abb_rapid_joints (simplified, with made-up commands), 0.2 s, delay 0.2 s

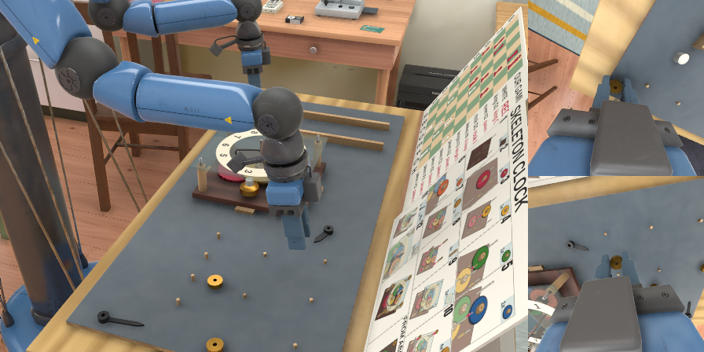R joints 3 30 62 0 -83 -6, 647 -253 72, 18 1 -98, 5 -100 0, 23. L joints 22 -8 105 1 -92 -2, 374 324 23, 8 3 -100, 34 -94 0, 24. Torso joints 801. Base. Camera 822 -965 685, -26 79 -56, 95 31 0
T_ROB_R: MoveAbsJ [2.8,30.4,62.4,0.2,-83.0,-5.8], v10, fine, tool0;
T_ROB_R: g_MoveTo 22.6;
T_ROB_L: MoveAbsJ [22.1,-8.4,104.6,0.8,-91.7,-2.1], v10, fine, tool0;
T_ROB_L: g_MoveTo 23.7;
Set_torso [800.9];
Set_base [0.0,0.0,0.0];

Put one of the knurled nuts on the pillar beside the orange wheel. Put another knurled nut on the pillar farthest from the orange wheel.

T_ROB_R: MoveAbsJ [-6.2,26.9,76.2,-0.5,-93.6,-0.6], v300, fine, tool0;
T_ROB_R: g_MoveTo 0.0;
T_ROB_L: g_MoveTo 0.0;
Set_base [-0.1,0.1,0.0];
